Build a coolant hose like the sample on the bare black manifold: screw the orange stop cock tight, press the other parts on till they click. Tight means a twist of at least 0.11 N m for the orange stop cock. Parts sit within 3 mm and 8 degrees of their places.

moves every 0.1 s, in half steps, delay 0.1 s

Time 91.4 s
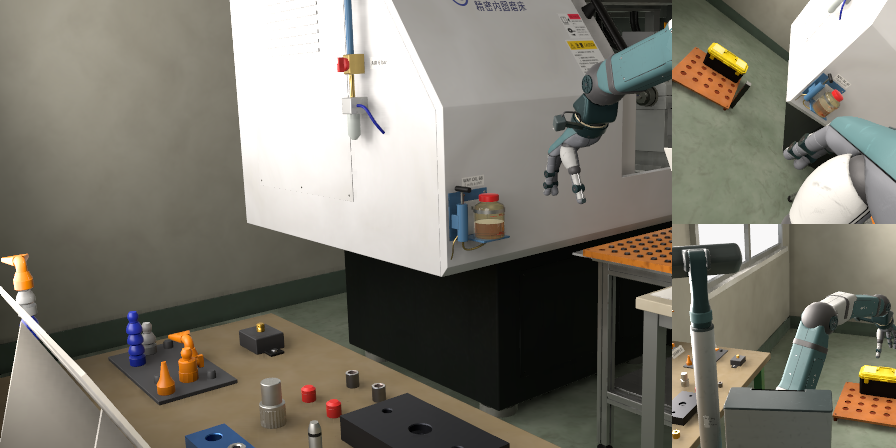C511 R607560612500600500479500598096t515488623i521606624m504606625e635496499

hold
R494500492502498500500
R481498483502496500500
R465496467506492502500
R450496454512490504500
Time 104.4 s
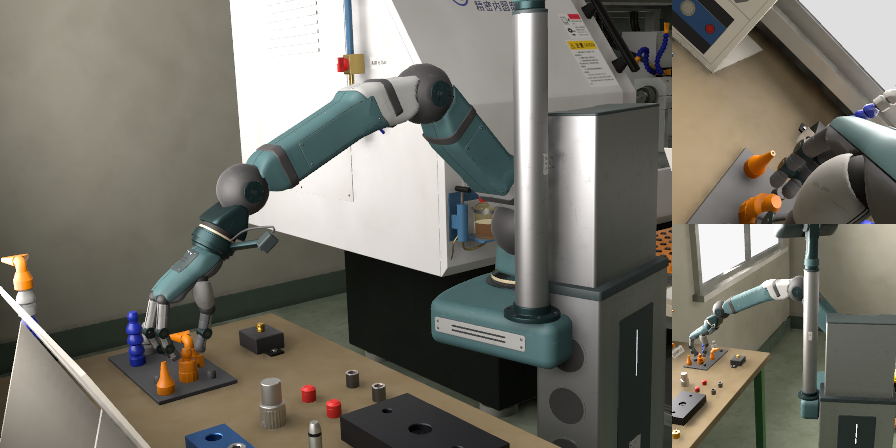C511 R442590506500600500415500447025t515527624i521566625m504567625e535508569

hold
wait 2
Rt500505500i500495500m500495500
hold
Rt500505500i500494500m500495500
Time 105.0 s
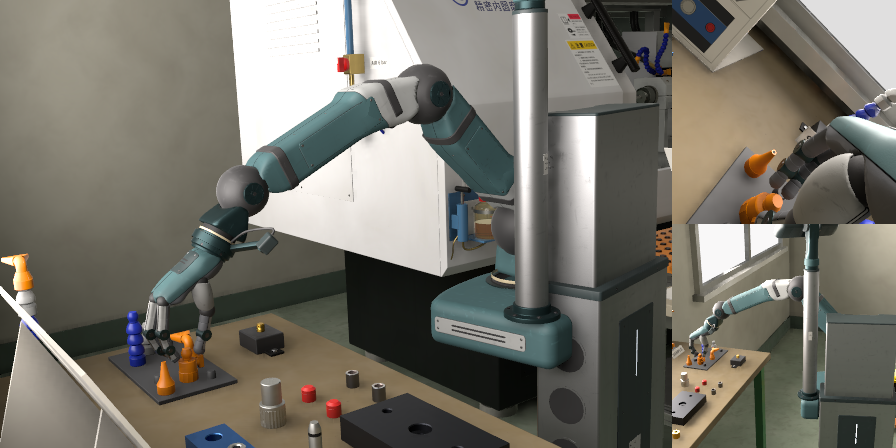C511 R442590506500600500415500447020t515529624i521564626m504564626e535508569

Rt500505500i500494500m500495500
Rt500504500i500494500m500495500
Rt500499500m500494500
Rt500499500i500499500m500494500
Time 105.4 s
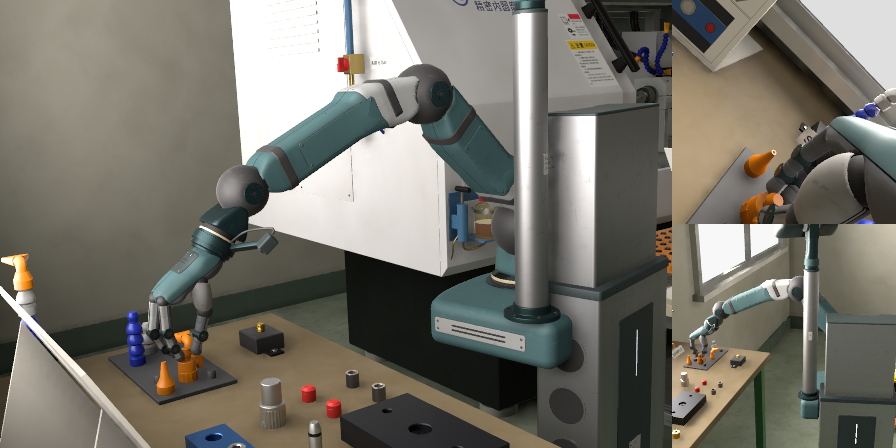C511 R442590506500600500415500447011t515532625i521558626m504557626e535508569

Ri500500499m500494499
Rt500506499i500496499m500500499
Rt501511497i500493498m500500499
R502498500t501509498i500495499m500501499
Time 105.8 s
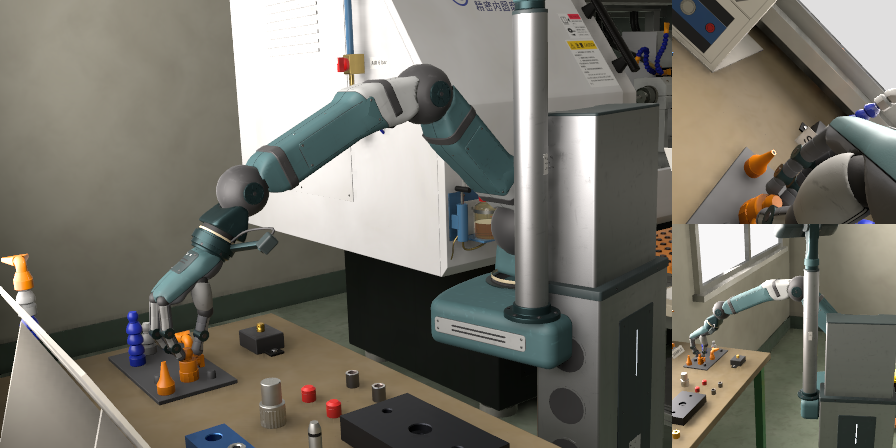C511 R442590506500600500415500447010t515532625i521557626m504556626e535508569

R502486500i499495498m500498499
R502472504t501508498i499494498
R508458514
R519450527500502500500
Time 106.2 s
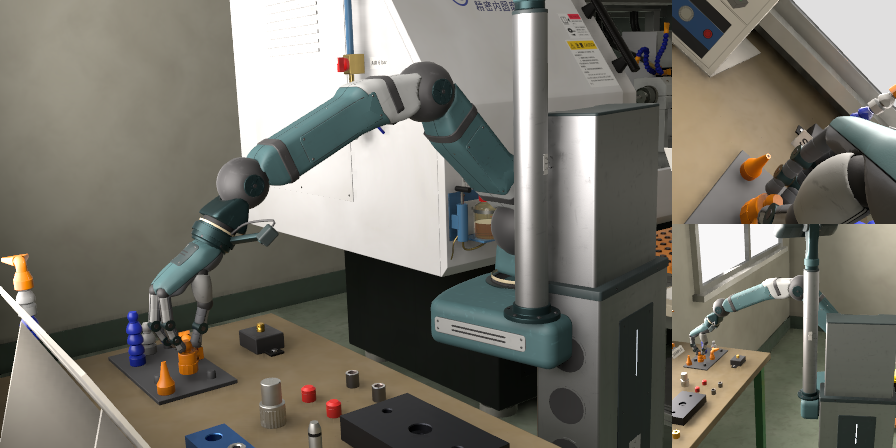C511 R443585507500600500415500447008t515533625i521557626m504556625e537506570

R532452549500504500500
R542460567500506498500
R551472578500508498500
R553482580500508500500t501509498i499493498
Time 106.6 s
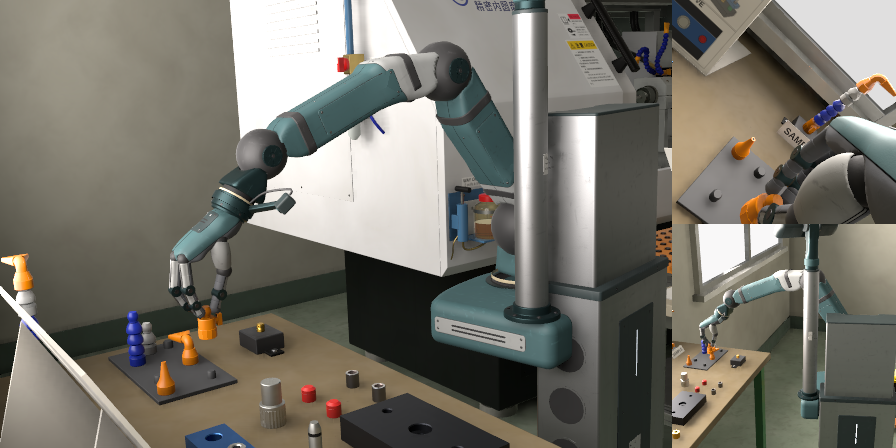C511 R451576519500600500413500451008t515533625i521557626m504556625e548497579

R553492582500508500500t501510497i499492497
R551500580502508498500m500497499
R544510569502508498500
R534516555500508498500
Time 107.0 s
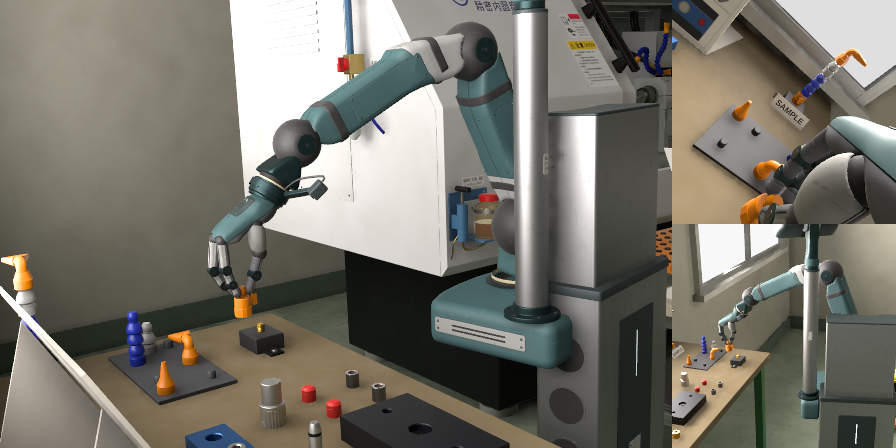C511 R462576535499600500410499456008t515533625i521557626m504556625e560491588

R521518537t501509498i500493498m501498499
R511518522t501507498i500494498m501499499
R504512510t501508498
R500504504
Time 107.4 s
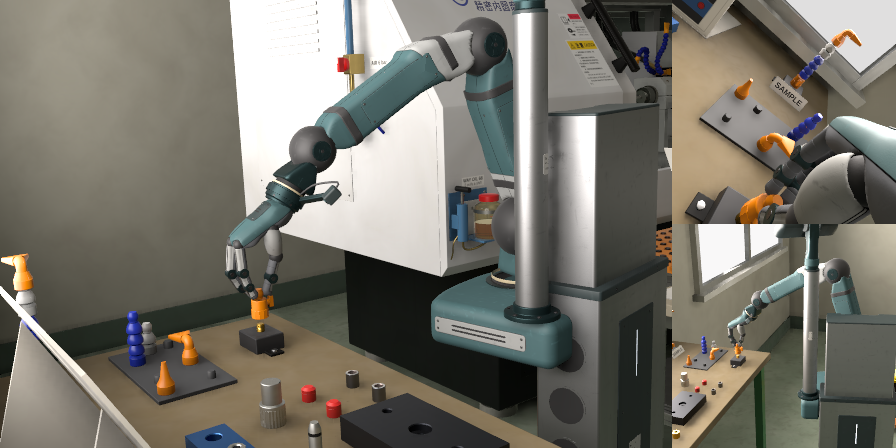C511 R465580540500600500409500458008t515533625i522556626m504556625e563490589

R500500502500500500500
hold
hold
R500502500498502500500
R500506498496504500500
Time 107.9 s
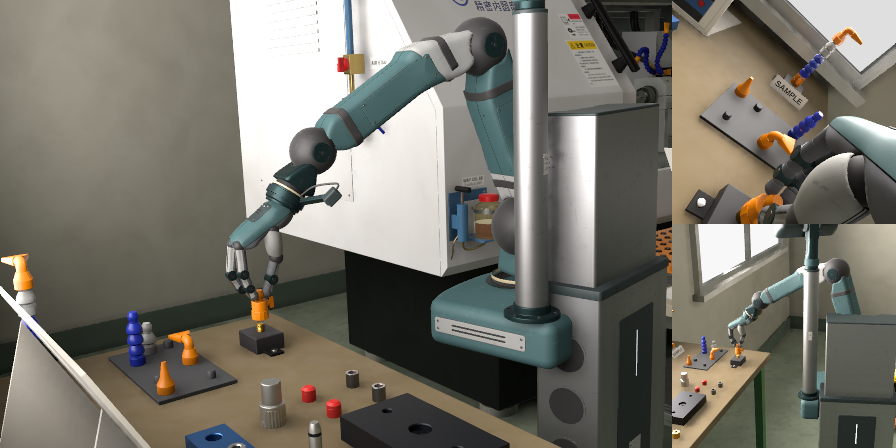C511 R465580540500600499409500459008t515533625i522556626m504556625e562490589

R500510498
R500510500
R500510500
R500510500
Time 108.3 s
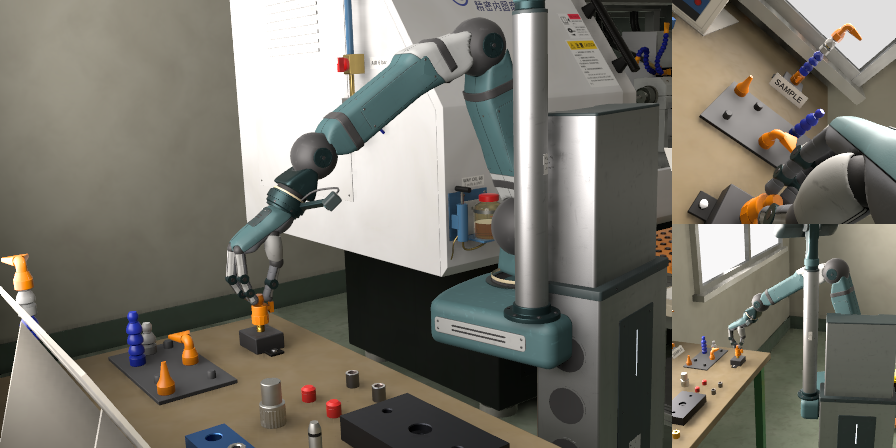C511 R465582540500600498408499460008t515533625i522556626m504556625e562490589

R500512500
R500512500
R500510500
R502510502
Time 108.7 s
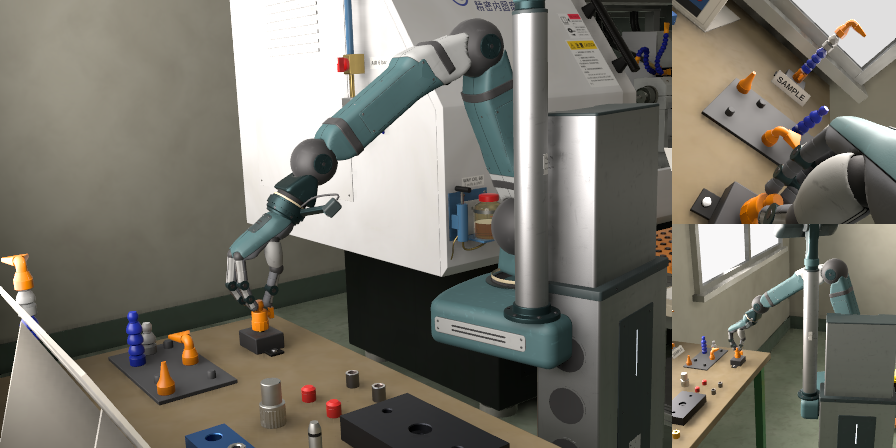C511 R465584540500600498408499460008t515533625i522557626m504556625e561490589

R502514502t502509498i499493498
R500500500t502510497i499492497m500498499
hold
Rm500497499
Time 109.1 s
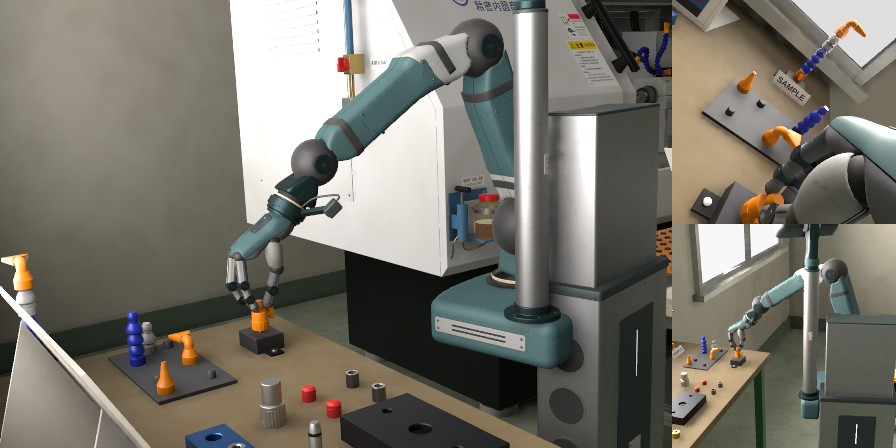C511 R465584540500600498408499460008t515533625i522556626m504556625e561490589

hold
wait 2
R500498502500498504500t502507498i499494498m500499499
R500496502500496508500t501502500i500498500m500499500
R498492508496498514500t500499500i500501500m500501500
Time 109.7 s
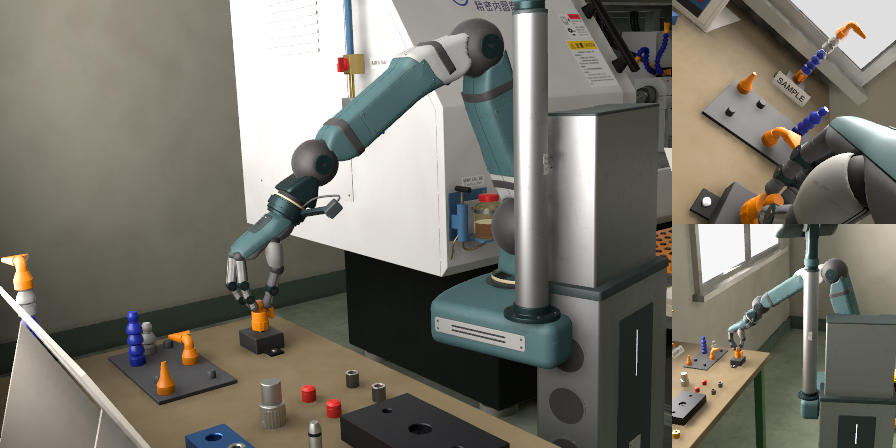C511 R465584540497600498409497458009t515533625i522557626m504556625e561490589

R493486516491502522500t500497500i500503500m500503500
R483484525487506526500t499496499i500506499m500507500
R475486527487508528500t499483499i500519499m500518500
R467488521489506528500t500474500i500528500m500526501
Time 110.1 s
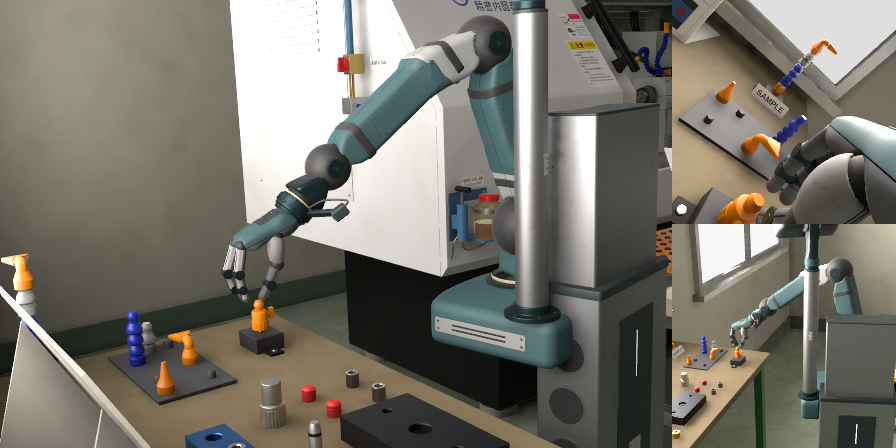C511 R461581544479597491410477463024t515526624i522565625m504565625e565489591

R463488517489506526500t500466500i499535500m500530501
R458492509491506524500t501474500i499530499m500532500
R460498501493502520500t500483498
R472510489496500512500
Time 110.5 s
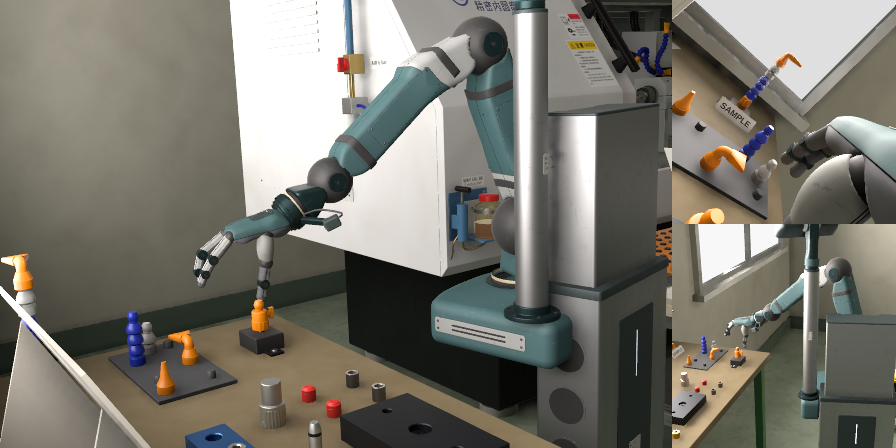C511 R452579545462592486414460468096t515491624i521604625m504603626e561490591

R489518482498498504500t500496499
R513518484500496502500
R536512485500494500500
R543504479500492500500
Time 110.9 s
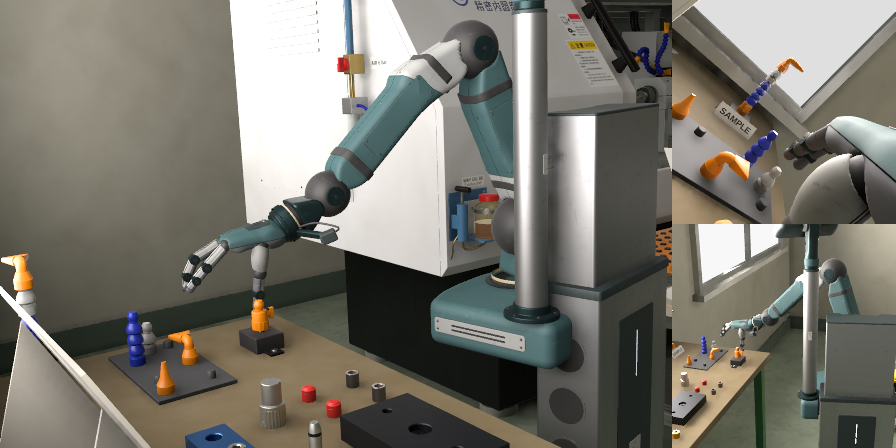C511 R454582542461591484416458465096t515488623i521605624m504606626e560491590

R539500469500492500500
R525500457500490500500
R510502452500490500500
R489502454
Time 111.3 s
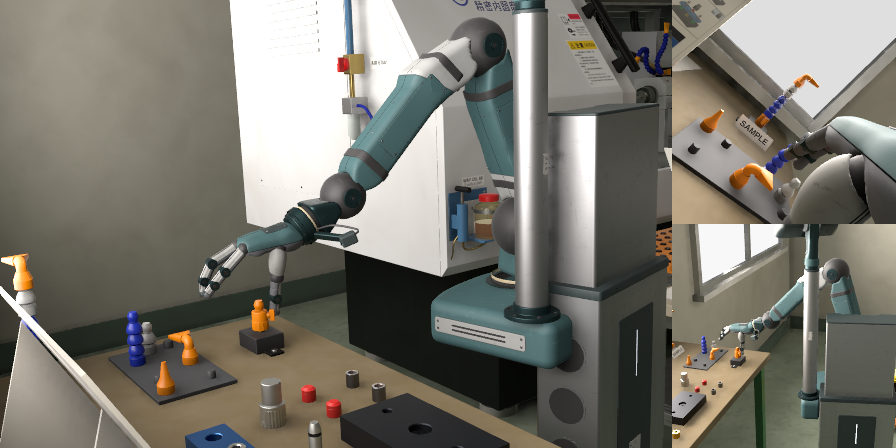C511 R459582534462591482419458460096t514487623i521605624m504606626e561490588

R473500463498496498500
R461500479500500500500t502502501
R456500499500504500500
R459500519498508500500t501503501
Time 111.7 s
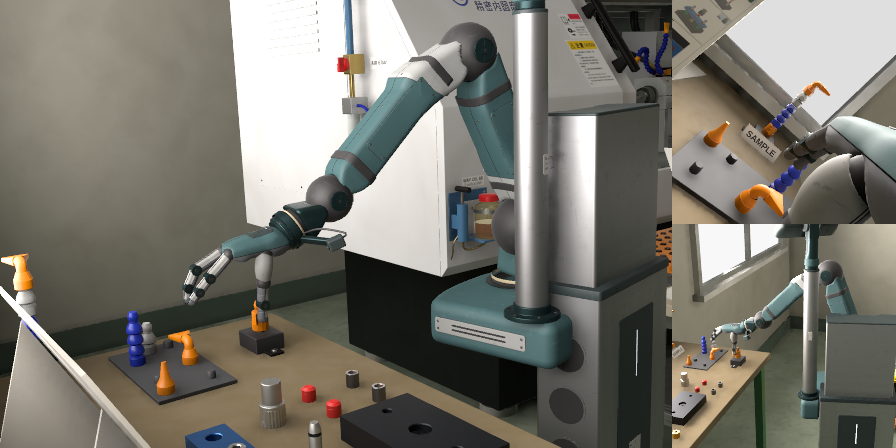C511 R452582530463591482419458460096t517486622i521605624m504606626e556493585

R467500535498508502500t499504501
R483500547500508502500t497503501
R502500548500508500500t496501500
R521500541500506500500t496499500
